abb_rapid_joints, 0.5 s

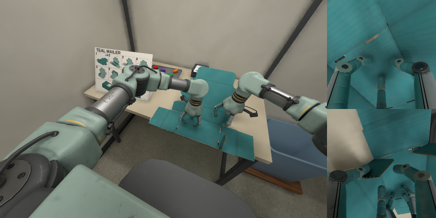R joints 84 16 -92 65 118 -96 -56, 604 -77 76, 1 10 -100, -70 71 6, 56, tips 0 -36 146, 31 18 147, -31 18 147. L joints 84 16 -105 73 114 -86 -97, 566 79 18, 0 0 -100, 100 1 0, 44, tips 0 30 147, 26 -15 146, -26 -15 147. Torso joints 338. Base. Camera 94 33 593, 62 29 -73, 42 -91 0
T_ROB_R: MoveAbsJ [83.7,16.0,-91.6,64.9,118.2,-95.8,-56.4], vmax, fine, tool0;
T_ROB_R: g_MoveTo 55.9;
T_ROB_R: Set_thumb [0.0,-36.5,146.5];
T_ROB_R: Set_index [31.0,18.2,146.7];
T_ROB_R: Set_middle [-30.7,17.7,146.5];
T_ROB_L: MoveAbsJ [84.1,15.8,-104.7,72.5,114.3,-86.1,-96.5], vmax, fine, tool0;
T_ROB_L: g_MoveTo 44.1;
T_ROB_L: Set_thumb [0.0,29.9,146.8];
T_ROB_L: Set_index [26.1,-14.9,146.5];
T_ROB_L: Set_middle [-26.2,-15.2,146.6];
Set_torso [337.8];
Set_base [0.0,0.0,0.0];

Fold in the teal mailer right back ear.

T_ROB_R: MoveAbsJ [80.1,6.6,-91.7,53.9,112.2,-89.0,-51.4], vmax, fine, tool0;
T_ROB_R: g_MoveTo 54.1;
T_ROB_R: Set_thumb [0.0,-34.8,146.0];
T_ROB_R: Set_index [31.2,18.7,146.6];
T_ROB_R: Set_middle [-31.1,17.4,146.7];
T_ROB_L: MoveAbsJ [82.2,15.6,-105.2,71.9,112.4,-84.7,-96.9], vmax, fine, tool0;
T_ROB_L: g_MoveTo 69.0;
T_ROB_L: Set_thumb [0.0,31.7,146.8];
T_ROB_L: Set_index [43.2,-25.2,151.0];
T_ROB_L: Set_middle [-42.2,-16.4,150.4];
